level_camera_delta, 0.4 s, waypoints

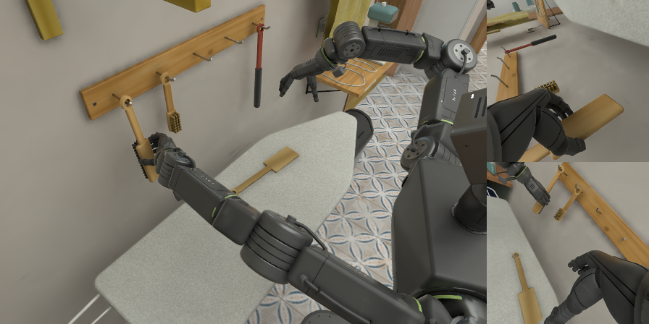R 175 558 814, 0 100 0, -96 0 27, 81, tips 13 -10 103, 18 89 104, 3 90 105, -11 90 102, -24 88 86. L -233 635 642, -83 44 34, -41 -6 -91, 38, tips 14 -8 105, 18 -59 106, 4 -59 105, -11 -59 102, -23 -57 92. Camera 1744, 2 72 70, 100 -3 0

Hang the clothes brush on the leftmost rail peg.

R500500500500500500500 L480506510504497510485t499471494i499516496m500509497r500501500l500502500
